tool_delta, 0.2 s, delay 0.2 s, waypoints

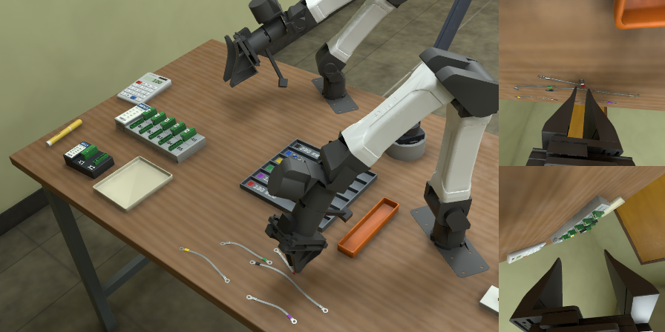R -109 764 1283, -84 37 -39, 29 -31 -91, 75. L 29 857 717, -46 85 -27, 51 0 -86, 18. Camera 878, -5 64 77, 100 8 0

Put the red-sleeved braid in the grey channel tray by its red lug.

L504500506500501500500
